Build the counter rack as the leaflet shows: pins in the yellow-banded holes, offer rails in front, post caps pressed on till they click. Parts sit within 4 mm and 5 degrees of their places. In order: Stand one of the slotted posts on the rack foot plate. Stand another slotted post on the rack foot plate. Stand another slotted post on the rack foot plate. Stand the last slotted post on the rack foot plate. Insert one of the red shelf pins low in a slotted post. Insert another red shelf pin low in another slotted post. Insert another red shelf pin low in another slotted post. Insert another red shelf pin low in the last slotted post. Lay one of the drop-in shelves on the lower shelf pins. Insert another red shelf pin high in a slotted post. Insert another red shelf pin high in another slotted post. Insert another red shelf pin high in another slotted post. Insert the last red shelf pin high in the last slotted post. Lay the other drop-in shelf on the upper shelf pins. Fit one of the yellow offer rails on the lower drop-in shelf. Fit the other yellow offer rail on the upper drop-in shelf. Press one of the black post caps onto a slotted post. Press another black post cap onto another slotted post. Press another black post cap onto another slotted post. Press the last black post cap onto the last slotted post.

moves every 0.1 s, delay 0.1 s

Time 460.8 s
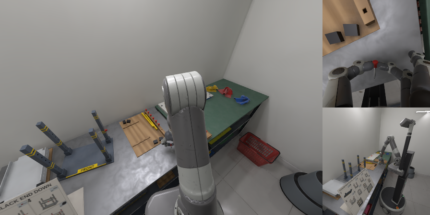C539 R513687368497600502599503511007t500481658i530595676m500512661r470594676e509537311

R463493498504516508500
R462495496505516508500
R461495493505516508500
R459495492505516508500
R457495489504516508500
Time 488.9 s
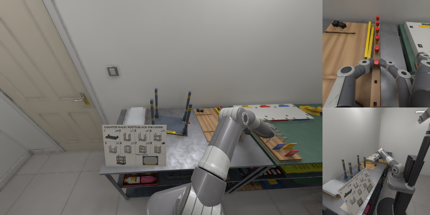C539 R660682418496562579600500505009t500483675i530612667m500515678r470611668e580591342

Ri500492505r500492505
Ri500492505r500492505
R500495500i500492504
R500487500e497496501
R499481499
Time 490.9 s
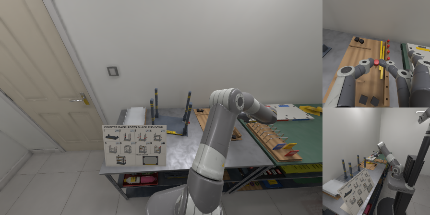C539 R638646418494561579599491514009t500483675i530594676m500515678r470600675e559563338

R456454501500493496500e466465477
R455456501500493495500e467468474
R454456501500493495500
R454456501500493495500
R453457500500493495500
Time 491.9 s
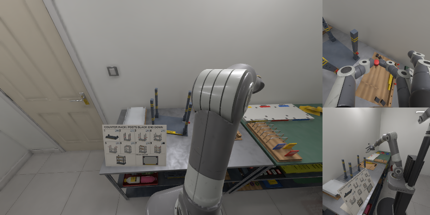C539 R586601418487565575588473539009t500483675i530594676m500515678r470600675e527531302

R451476492493492494500
R453482491492492494500
R455489489490492494500
R457495488489492494500
R455501486487492493500
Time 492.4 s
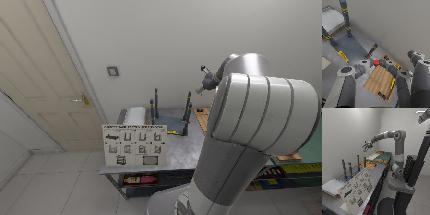C539 R559591412485576563578470555009t500483675i530594676m500515678r470600675e527526282

R451505485485492492500
R445506487487492490500
R439506490489492487500
R436504496493492485500
R436501503497494484500
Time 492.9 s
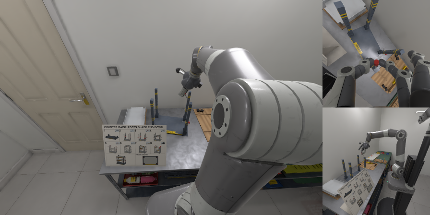C539 R530594405493590543563470572009t500483675i530594676m500515678r470600675e527525277

R436498510502495483500
R437496515507495483500
R438495519510496482500e467504510
R441496523512496482500e458507512
R441502527513497481500
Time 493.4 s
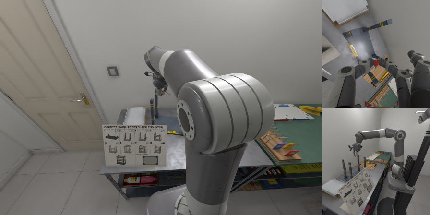C539 R497592413518584552543446572009t500483675i530594676m500515678r470599675e515526282

R445511529512498482500
R454522530509499484500
R463531531507501485500
R471538530505502487500
R476544529503503489500
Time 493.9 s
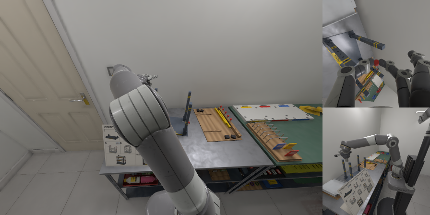C539 R472602429541565564521425562009t500483675i530594676m500515678r470599675e484538294

R483550529501504490500
R488554529500505491500
R491556528499505492500
R493556526498505493500
R495553524498505494500
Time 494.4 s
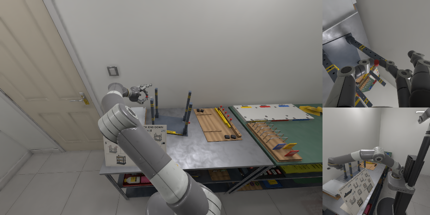C539 R463630444558556559513422561009t500483675i530594676m500515678r470599675e462565313

R496548522498504494500
R498542519499504495500
R500538516499503496500
R501533514499503496500
R503528512499503496500
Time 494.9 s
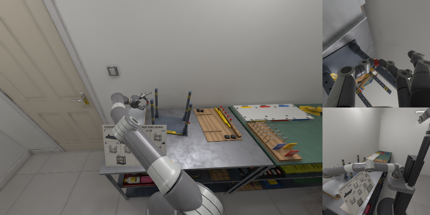C539 R462654455568552552511423563009t500483675i530594676m500515678r470599675e457596331

R506522509
R509515505499501499500
R506506502
hold
hold
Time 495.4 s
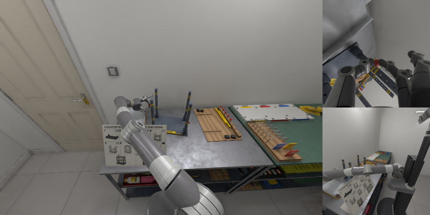C539 R465663458572550549510424564009t500483675i530594676m500515678r470599675e461610339

hold
hold
hold
R501500499
hold
hold
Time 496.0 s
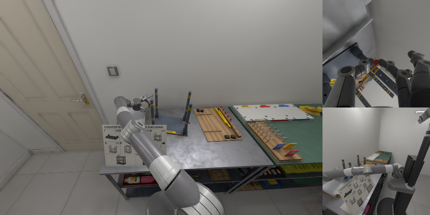C539 R465663458572550549510424564009t500483675i530594676m500515678r470599675e461610338

hold
R503500498500499499500
R506500496
R507499495
R507499497
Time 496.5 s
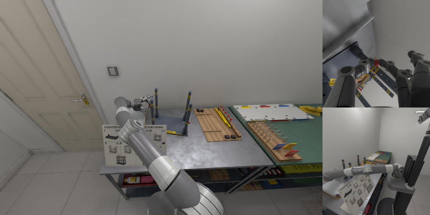C539 R467663457572549549509423564009t500483675i530594676m500515678r470599675e459607336

R507500499
R506499499
R504500499
hold
R501500500
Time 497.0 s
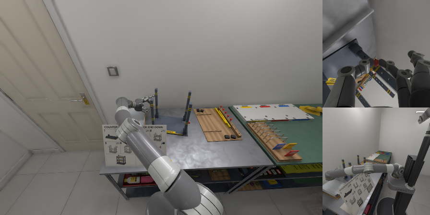C539 R470663456571549550509423564009t500483675i530594676m500515678r470599675e458603335

hold
hold
hold
R508500499
R515500498
R517499497
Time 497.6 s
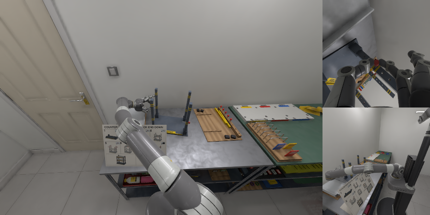C539 R471663456572549549509423564009t500483675i530594676m500515678r470599675e459602334

R515499497t500515494m500475489
R509499498t500505498m500491497
Rt500499500m500501500
Rt500498500m500502500
Rt500497500m500503500
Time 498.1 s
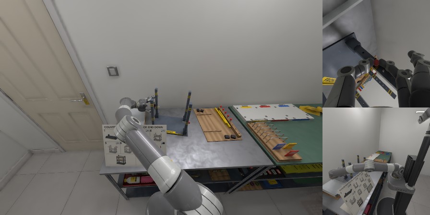C539 R477663455571549550509423564011t500482675i530594676m500517678r470599675e458597332

Rt500496500m500503500
Rt500493500i500513493m500505500r500512492
Rt500495500i500517491r500518488
Ri500521488r500519487
Ri500514491r500514489
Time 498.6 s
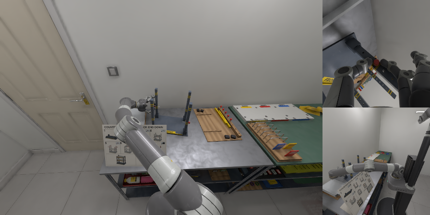C539 R477663455571549549509423564023t500476676i530604671m500522678r470609669e458597332

Ri500511492r500509493
Ri500509493
R499500500r500503498
R492500501
R486501502i500501499
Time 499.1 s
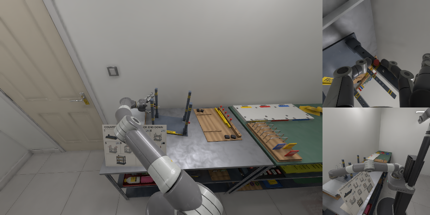C539 R477663455571549549509423564025t500475675i530623658m500523678r470624657e458597332

R486504500r500501499
R491506496r500502498
R497507492
R500509491
R504507493
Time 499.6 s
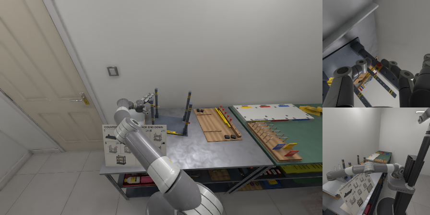C539 R472665454572549549509423564025t500475675i530624657m500523678r470623659e457600332

R507503496
R508500497
R507500498
R504500499
R503500500
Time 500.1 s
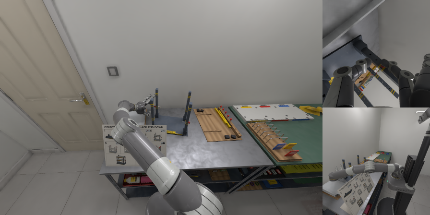C539 R474667451571549550509423564025t500475675i530624657m500523678r470623659e456598330

R495500501
R486500502
R488500502
R496500501
hold
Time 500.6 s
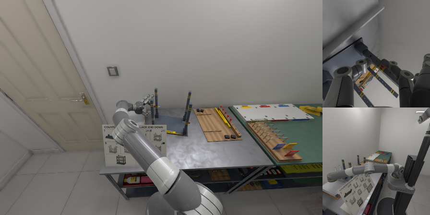C539 R470667452571549549509423564025t500475675i530624657m500523678r470623659e456601331

hold
R499500500
R498497500m500498499r500502498
R495488500501500500500m500499500r500503497
R492475499502501501500
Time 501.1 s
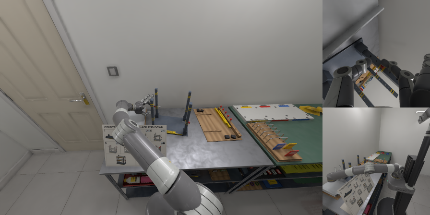C539 R470667452572549549509423564025t500475675i530624657m500523678r470623659e456601331

R493458496504503503500
R497445494505504504500
R502439493505504504500
R503438493504504504500
R504438492504505504500
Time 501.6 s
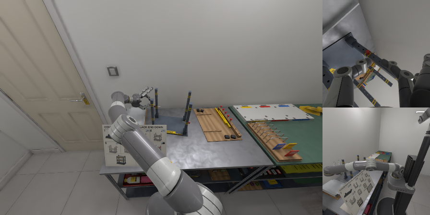C539 R468643450571549550516420557024t500475675i530624657m500522678r470622659e457589327

R507439492505505504500
R510440490506506505500
R514441486506507507500
R521447481505509511500
R530456476505511514500
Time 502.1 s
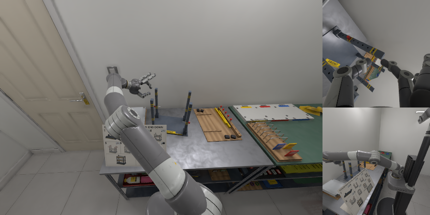C539 R472610444571552548530417547024t500475675i530624657m500522678r470622659e462572320

R536475473505512516500
R537494473504511517500
R535508475503510517500
R536517476502510516500
R541522477501510516500
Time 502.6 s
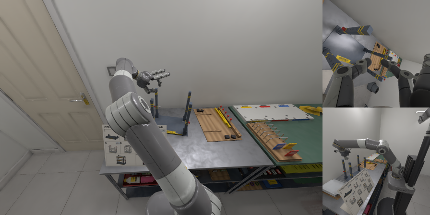C539 R490599430561568540562427530024t500475675i530624657m500522678r470622659e474550307

R546524479502511515500
R552523483502512514500
R556522488502512512500
R559519494502512508500
R559517498502512505500
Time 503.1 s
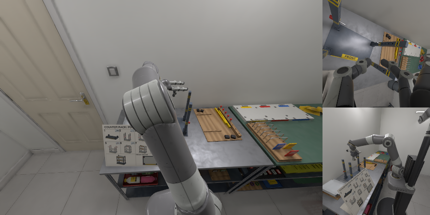C539 R516612420548582532583446512024t500475675i530624657m500522678r470622659e490538301

R559514503502511503500
R560512507501511501500
R560510510501511498500
R559510513502511497500
R559511513503511497500
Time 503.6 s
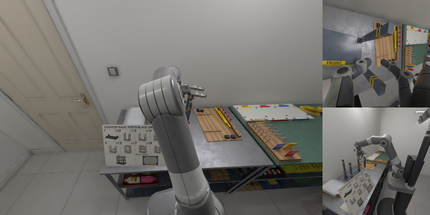C539 R549620421551583523586450492024t500475675i530624657m500522678r470622659e495540311

R560512512504512497500
R559515511506512497500
R557517510507512498500
R557519508509512498500
R557521508511512498500
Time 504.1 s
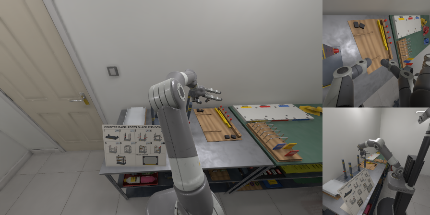C539 R582628427559579516579448468024t500475675i530624657m500522678r470622659e501551328

R556524507512513498500
R555526506513513498500
R554528505515513498500
R553529504516513498500
R553530503517513498500
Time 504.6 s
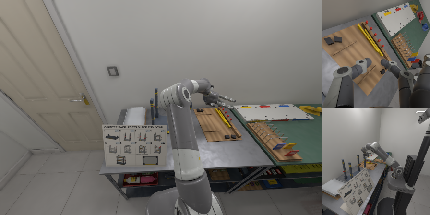C539 R613642430565574517566456438024t500475675i530624657m500522678r470622659e510563343

R552532503518513498500
R552534503518514498500
R550534504517513498500
R547535503516512498500
R542534502515511499500
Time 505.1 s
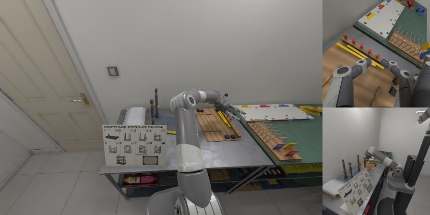C539 R643660432572566520544478413024t500475675i530624657m500522678r470622659e523582356

R530529502511507499500
R518521502506504499500
R506511502503502499500
hold
hold
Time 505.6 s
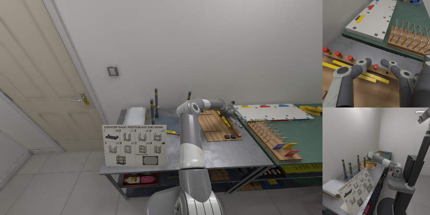C539 R658673432576562520531493405024t500475675i530624657m500522678r470622659e532597361

hold
hold
hold
R500499501
hold
hold
